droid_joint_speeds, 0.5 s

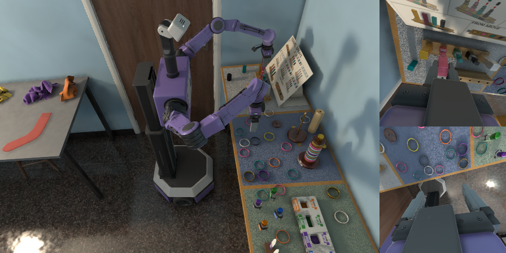R joints 147 55 55 105 -18 -119 82, 450 -270 314, 0 0 -100, 0 -100 0, 94. L joints 129 26 15 63 -7 -82 28, 616 378 163, 0 0 -100, 7 -100 0, 25. Torso joints 707. Base. Camera 268 -1084 1263, -10 64 -77, 100 5 -9

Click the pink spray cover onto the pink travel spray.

[0.00, 0.00, 0.00, 0.00, 0.00, 0.00, 0.00, 0.00, -0.06, 0.00, 0.00, 0.00, -0.02, 0.07, -0.03, 1.00, 0.000, 0.000, 0.000, 0.000]
